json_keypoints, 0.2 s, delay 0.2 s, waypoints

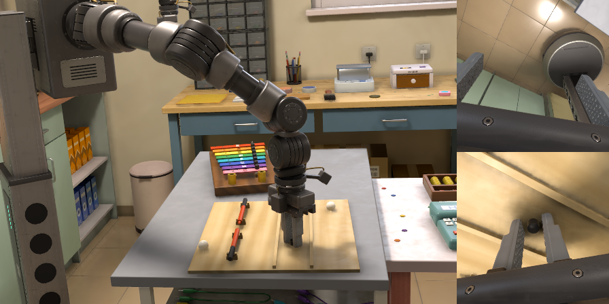R 332 -717 821, 0 0 -100, 11 -99 0, 23. L 498 308 1156, 0 0 -100, -34 -94 0, 110. Base. Camera -386 -1871 1413, 43 86 -27, 89 -46 -7
{"right": {"points": [331.9, -716.6, 941.0, 329.4, -695.6, 821.0, 334.2, -738.0, 821.1]}, "left": {"points": [497.6, 307.6, 1275.6, 475.6, 246.6, 1155.6, 519.7, 368.9, 1155.7]}, "base": [0.0, 0.0, 0.000]}

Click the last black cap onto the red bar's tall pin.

{"right": {"points": [331.9, -716.3, 941.7, 330.8, -707.0, 821.7, 333.2, -726.9, 821.8]}, "left": {"points": [497.6, 307.2, 1275.4, 475.8, 246.4, 1155.3, 519.8, 368.7, 1155.6]}, "base": [0.1, 0.0, 0.000]}
